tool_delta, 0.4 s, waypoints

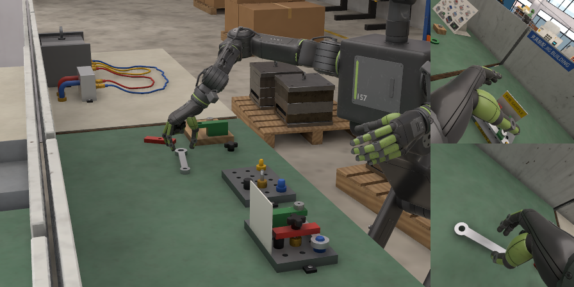R -104 651 1867, 0 100 1, -99 0 -12, 42, tips 15 18 124, 24 75 126, 6 75 126, -10 40 66, -21 39 59. L 302 445 1325, -91 32 25, 26 1 96, 96, tips 15 12 123, 21 -106 124, 4 -106 125, -13 -107 122, -28 -104 102. Base. Camera 710, 0 33 94, 100 1 0

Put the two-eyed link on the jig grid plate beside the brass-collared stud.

R500500533500500501482t500508500i500488500m500491500r500500500l500500500 L500500500500500500500 B500500500
